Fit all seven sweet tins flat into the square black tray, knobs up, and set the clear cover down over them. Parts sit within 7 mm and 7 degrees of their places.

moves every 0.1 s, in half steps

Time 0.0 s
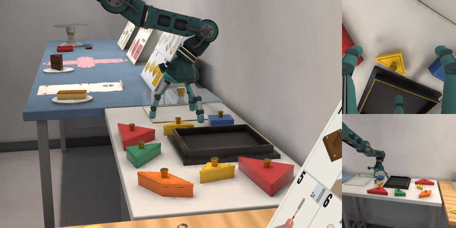C513 R507592649500600500599500513148t500416653i573542653m427542653e463509651

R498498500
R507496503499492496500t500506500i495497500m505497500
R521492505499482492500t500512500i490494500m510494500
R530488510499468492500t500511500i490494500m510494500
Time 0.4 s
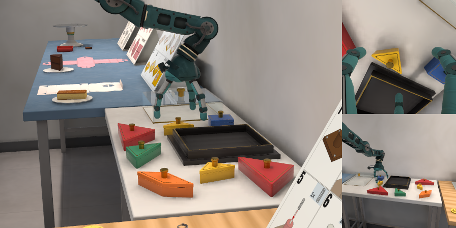C513 R509591649503600500598497519140t500422653i568539653m432539653e463510652

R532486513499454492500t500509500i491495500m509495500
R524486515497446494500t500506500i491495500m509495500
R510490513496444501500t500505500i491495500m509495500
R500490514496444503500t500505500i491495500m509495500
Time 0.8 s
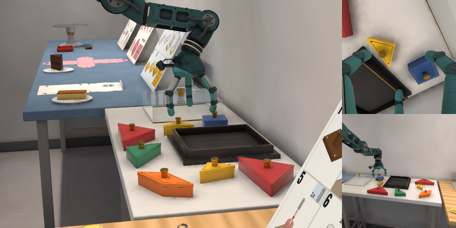C513 R514588653505600500580496559113t500433653i555532653m445532653e463510657

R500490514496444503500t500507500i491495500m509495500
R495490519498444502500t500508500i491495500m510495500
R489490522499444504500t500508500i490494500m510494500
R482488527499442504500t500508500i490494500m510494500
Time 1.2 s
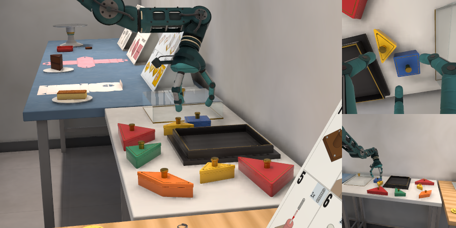C513 R513586656503600500553498585093t500441653i546526653m455526653e456518661

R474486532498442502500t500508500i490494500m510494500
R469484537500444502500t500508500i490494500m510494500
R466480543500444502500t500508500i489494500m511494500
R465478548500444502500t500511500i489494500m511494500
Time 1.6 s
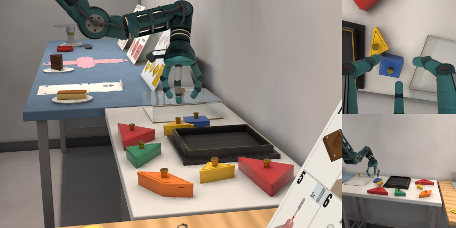C513 R505582666501600501507499600065t500452653i532519653m468519653e444528665

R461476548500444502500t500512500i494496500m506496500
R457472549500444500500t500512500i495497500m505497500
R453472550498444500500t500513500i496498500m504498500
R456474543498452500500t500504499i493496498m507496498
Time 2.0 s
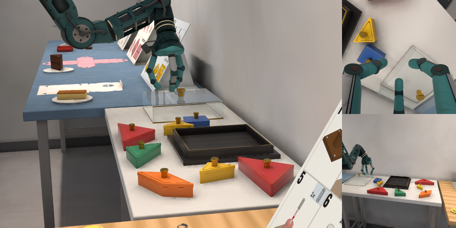C513 R496576676500600500466500594045t500467653i526515653m475515653e432535668

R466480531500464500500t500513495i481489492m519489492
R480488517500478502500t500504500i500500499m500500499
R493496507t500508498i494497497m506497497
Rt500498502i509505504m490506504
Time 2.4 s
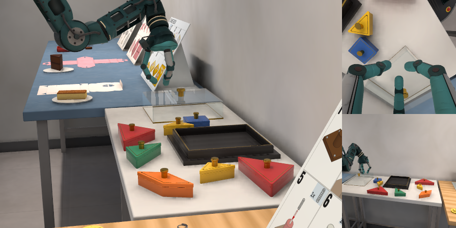C513 R492573680500600500453500588028t500475651i518510650m482510650e428537668

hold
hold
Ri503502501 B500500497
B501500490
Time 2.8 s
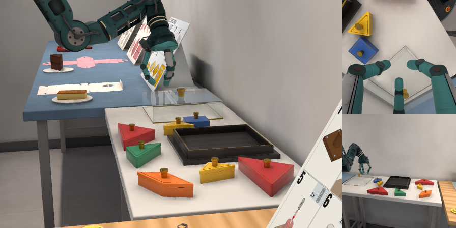C513 R492573679500600500454500589039t500472652i523514652m476514653e428537668

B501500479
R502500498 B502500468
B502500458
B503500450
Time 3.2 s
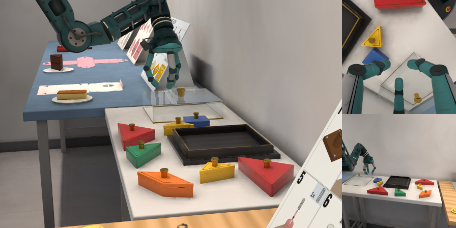C513 R496573666500600500464500593040t500472652i524514653m475514653e430537663

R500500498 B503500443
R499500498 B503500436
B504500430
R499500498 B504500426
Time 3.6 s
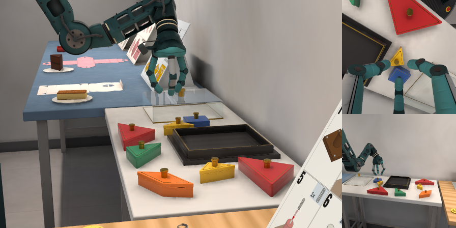C513 R498573641500600500483500599040t500472652i524514653m475514653e433537652

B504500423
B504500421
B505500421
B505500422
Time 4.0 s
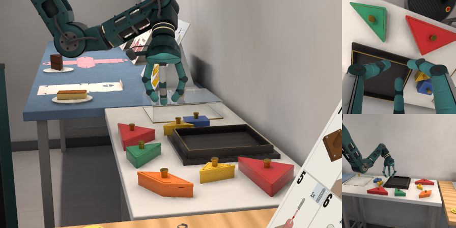C513 R495573611500600500507500600040t500472652i524514653m475514653e434537637

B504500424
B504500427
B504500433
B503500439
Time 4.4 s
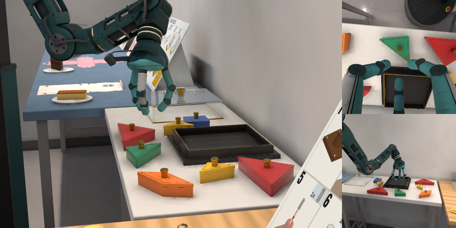C513 R486574586500600500528500596040t500472652i524514653m475514653e432537624

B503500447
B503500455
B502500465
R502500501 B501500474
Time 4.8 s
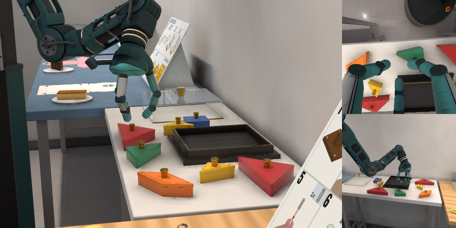C513 R478574572500600500540500592040t500472652i524514653m475514653e429537616

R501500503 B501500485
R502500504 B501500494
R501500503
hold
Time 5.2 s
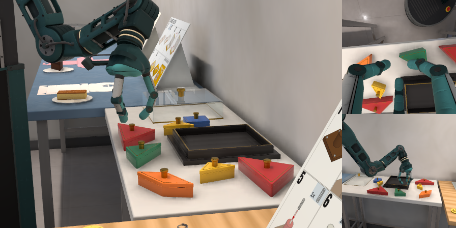C513 R477574570500600500542500591040t500472652i524514653m475514653e428537614

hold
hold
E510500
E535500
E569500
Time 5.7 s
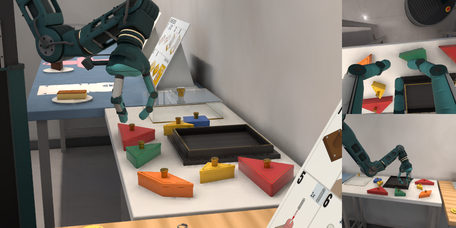C513 R477574571500600500542500591040t500472652i524514653m475514653e428537615

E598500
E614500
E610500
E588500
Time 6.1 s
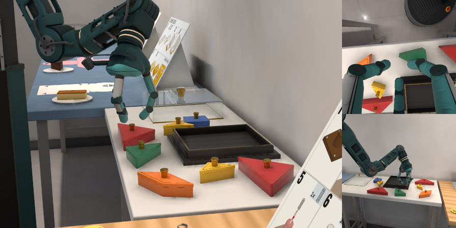C513 R477574571500600500542500591040t500472652i524514653m475514653e428537615

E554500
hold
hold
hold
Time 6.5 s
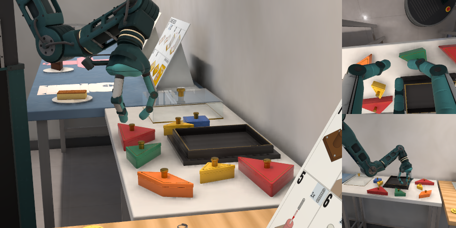C513 R477574571500600500542500591040t500472652i524514653m475514653e428537615

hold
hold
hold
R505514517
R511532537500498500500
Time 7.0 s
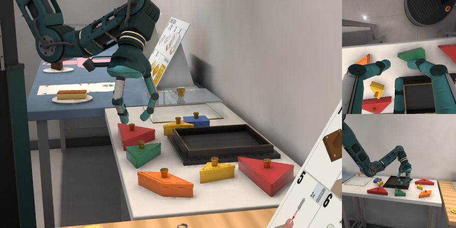C513 R477575572500600500542500591040t500472652i524514653m475514653e428537615

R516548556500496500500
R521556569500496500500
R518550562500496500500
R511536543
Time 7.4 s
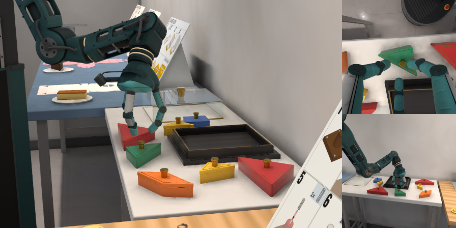C513 R481586586499600500539500592040t500472652i524514653m475514653e426539621

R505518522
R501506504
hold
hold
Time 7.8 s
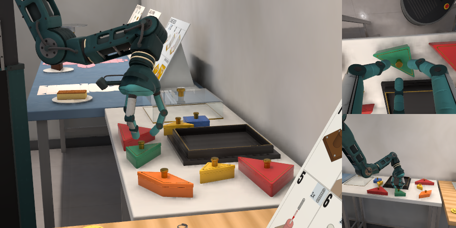C513 R482588587500600500539500592040t500472652i524514653m475514653e426540622

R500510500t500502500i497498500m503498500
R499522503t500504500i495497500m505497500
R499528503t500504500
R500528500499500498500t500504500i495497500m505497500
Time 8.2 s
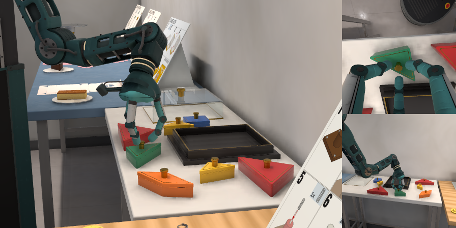C513 R482593588500600500539500592031t500476652i520512653m480512653e426540623

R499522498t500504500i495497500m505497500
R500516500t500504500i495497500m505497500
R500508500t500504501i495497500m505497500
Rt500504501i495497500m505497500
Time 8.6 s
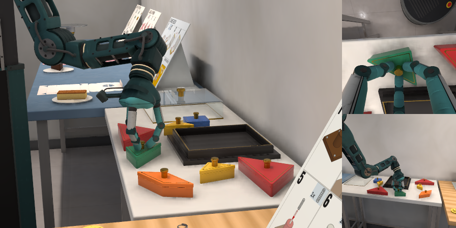C513 R482596588500600500539500592019t500480653i514508653m485509653e425540623

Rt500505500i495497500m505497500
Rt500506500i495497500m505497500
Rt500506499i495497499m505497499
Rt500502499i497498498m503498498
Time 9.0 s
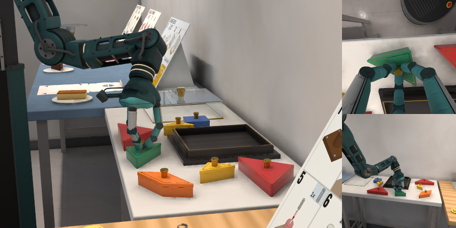C513 R482596588500600500539500592011t500485653i511506654m488507654e425540623

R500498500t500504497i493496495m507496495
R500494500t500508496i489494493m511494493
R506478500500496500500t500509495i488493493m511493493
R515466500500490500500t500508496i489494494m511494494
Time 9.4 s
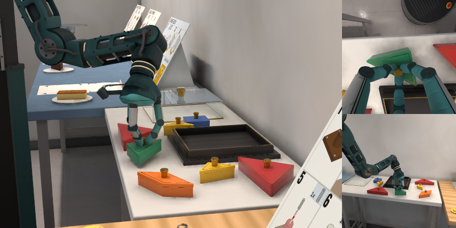C513 R483593587500600500537500593009t500486652i510506652m490506652e425540623

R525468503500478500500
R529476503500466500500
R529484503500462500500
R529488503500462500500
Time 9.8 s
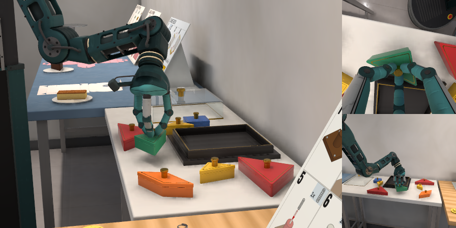C513 R489588588500600500513500599009t500486652i510506652m490506652e428539623

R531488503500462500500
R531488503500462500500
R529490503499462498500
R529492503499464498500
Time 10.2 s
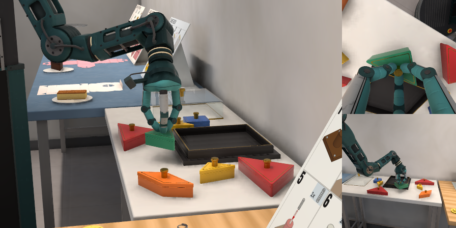C513 R495586589500600500484500599009t500486652i510506652m490506652e429538623

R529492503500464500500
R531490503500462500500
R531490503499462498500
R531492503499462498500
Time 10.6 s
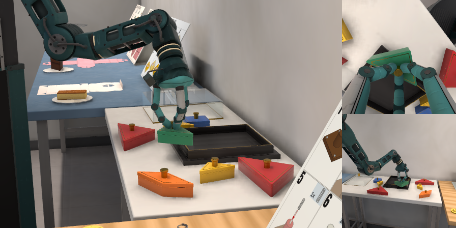C513 R502584589500600500460500592009t500486652i510506652m490506652e431537622

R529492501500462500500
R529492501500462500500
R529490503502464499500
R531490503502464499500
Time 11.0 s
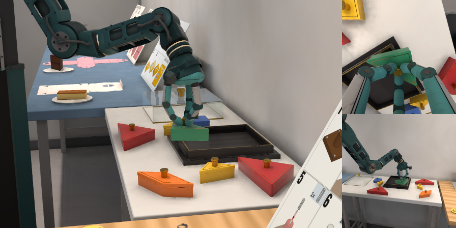C513 R509582590500600500433500574009t500486652i510506652m490506652e434536621

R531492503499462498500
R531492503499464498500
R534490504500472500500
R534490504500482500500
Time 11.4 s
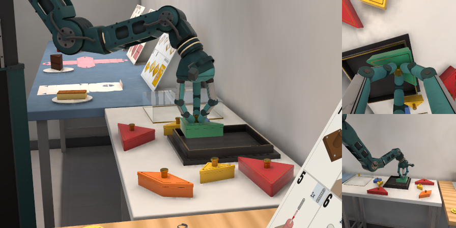C513 R516580591500600500417500556009t500486652i510506652m490506652e438533619

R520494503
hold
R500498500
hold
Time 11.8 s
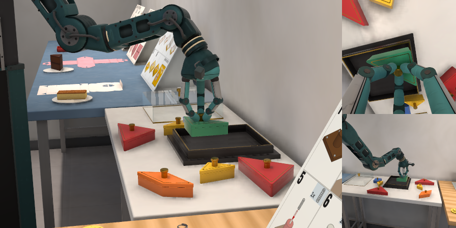C513 R518580591500600500416500555009t500486652i510506652m490506652e440531619

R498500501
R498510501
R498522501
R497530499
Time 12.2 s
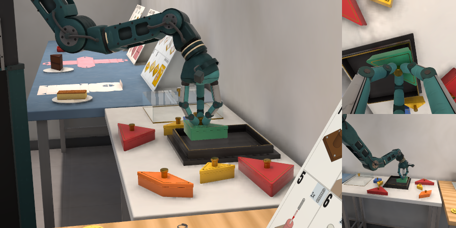C513 R518582591500600500416500555009t500486652i510506652m490506652e440532619

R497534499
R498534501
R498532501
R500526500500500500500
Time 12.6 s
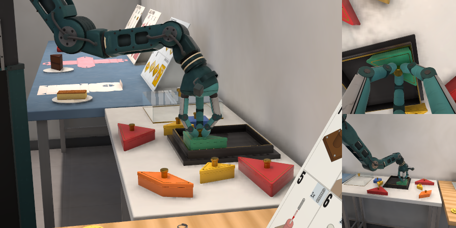C513 R517590591500600500416500555009t500486652i510506652m490506652e439532619

R500520500
R500514500
R500508500
R500502500
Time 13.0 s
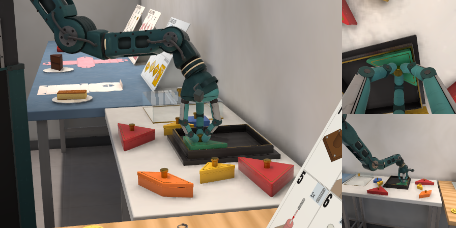C513 R517593591500600500416500555008t500486652i510506652m490506652e439532619

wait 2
R500502500t500504498i495497497m505497497
Rt500499500i499500500m501500500
Ri501500500m499500500
R500500500t500498500i502501500m498501500
Rt500498500i502501500m498501500
R501496502t500497500i503502500m497502500
